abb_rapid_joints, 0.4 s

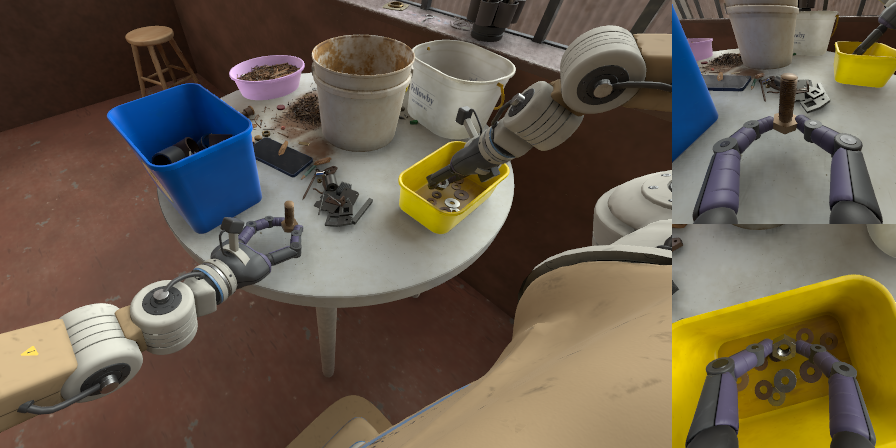R joints 68 107 -68 132 -57 -17 -139, 327 -524 30, 48 -11 -87, -29 -96 -4, 21, tips 0 -19 145, 0 19 146. L joints 89 -8 -130 79 24 -16 -174, 429 -217 33, 30 -92 -26, -95 -32 3, 20, tips 0 19 145, 0 -17 145. Torso joints 304. Camera 107 -54 449, 50 -42 -76, -65 -76 0
T_ROB_R: MoveAbsJ [68.0,106.9,-68.5,131.8,-56.8,-16.7,-139.0], vmax, fine, tool0;
T_ROB_R: g_MoveTo 21.5;
T_ROB_R: Set_thumb [0.0,-19.2,145.4];
T_ROB_R: Set_index [0.0,18.8,145.8];
T_ROB_L: MoveAbsJ [88.8,-7.5,-130.2,78.5,24.4,-16.2,-173.8], vmax, fine, tool0;
T_ROB_L: g_MoveTo 19.7;
T_ROB_L: Set_thumb [0.0,19.5,145.3];
T_ROB_L: Set_index [0.0,-16.8,145.3];
Set_torso [304.2];

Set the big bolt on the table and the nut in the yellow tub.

T_ROB_R: MoveAbsJ [67.6,106.7,-69.5,131.6,-55.5,-17.5,-139.6], vmax, fine, tool0;
T_ROB_R: g_MoveTo 28.2;
T_ROB_R: Set_thumb [0.0,-23.8,145.7];
T_ROB_R: Set_index [0.0,23.1,146.3];
T_ROB_L: MoveAbsJ [88.8,-7.5,-130.3,78.5,24.5,-16.2,-173.8], vmax, fine, tool0;
T_ROB_L: g_MoveTo 4.6;
T_ROB_L: Set_thumb [0.0,-1.8,136.1];
T_ROB_L: Set_index [0.0,14.3,129.2];
